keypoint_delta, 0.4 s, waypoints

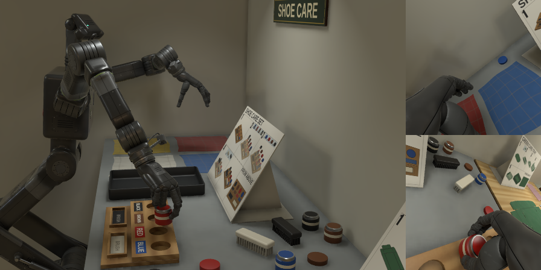R -101 527 1190, 0 100 0, 79 1 -61, 37, tips 15 23 124, 24 71 125, 6 78 125, -10 42 56, -22 42 51. L -39 370 1900, 0 100 0, -99 0 -14, 96, tips 15 12 123, 21 -106 124, 4 -106 125, -13 -107 122, -28 -104 102. Base. Camera 602, 0 25 97, 100 0 0

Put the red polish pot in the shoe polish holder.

R486512488512500490489500508t504535488i497480494m500484496r500500500l501500500 L500500500501500501501500501 B500500500
